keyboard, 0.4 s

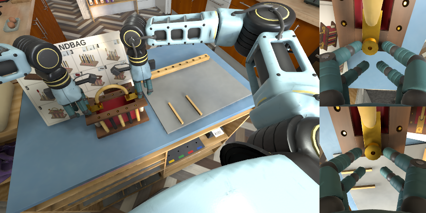R -66 410 379, 0 100 -1, -34 0 94, 32, tips 19 -24 131, 19 24 131, -19 21 130, -19 -21 130. L -273 410 284, 0 100 0, 47 1 -88, 29, tips 19 22 131, 19 -24 131, -19 -14 128, -19 14 128. Base. Head -31 54. Camera 559, 0 81 59, 100 0 0

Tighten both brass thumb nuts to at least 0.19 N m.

R> a9 w9 q38 x1 middle 0 1 0 ring 0 -1 0 L> d12 s7 q44 x1 middle 0 -1 0
